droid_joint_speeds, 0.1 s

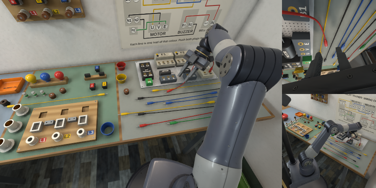R joints -6 48 51 24 108 43, 526 136 85, -49 34 -80, -57 -82 0, 34. Torso joints 327. Base. Head 20 52. Camera 12 179 545, 58 21 -79, 34 -94 0

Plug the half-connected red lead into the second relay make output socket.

[0.08, 0.07, 0.29, 0.55, -0.07, 0.21, 0.69, 0.000, 0.000, 0.000, 0.00, 0.00, 0.00]
